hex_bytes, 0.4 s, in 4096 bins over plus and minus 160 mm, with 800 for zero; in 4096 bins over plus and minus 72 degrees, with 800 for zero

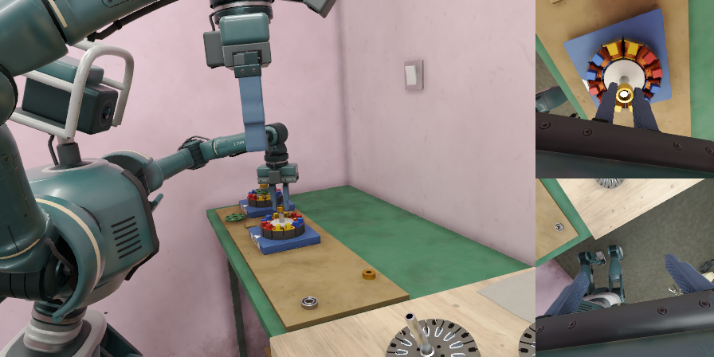R -19 55 469, 0 100 0, 3 0 -100, 110. L 4 350 1129, 0 100 0, 97 0 -23, 23. Base. Camera 465, -2 23 97, 100 10 0

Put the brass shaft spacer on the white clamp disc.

8008008008008008000007FD803880800800800FF0800800800
